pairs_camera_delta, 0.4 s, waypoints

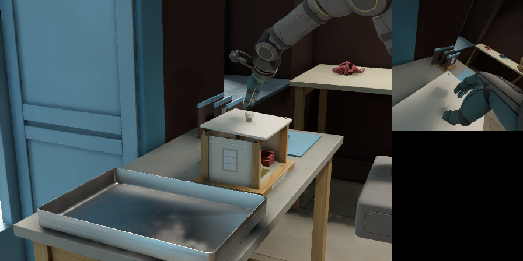R 140 -76 1412, -32 87 36, 30 -27 91, 38, tips 12 14 104, 17 65 105, 4 65 106. Base. Camera 538, 0 -96 -28

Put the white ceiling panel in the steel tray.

position x=+3 y=+10 z=+0 rotation rx=-1.3 ry=+0.0 rz=-4.6 grip=+1 thumb thumb_x=+0 thumb_y=-1 thumb_z=+0 index index_x=+0 index_y=+0 index_z=+0 middle middle_x=+0 middle_y=+0 middle_z=+0 | base forward=+0 left=+0 turn_left=+0.0
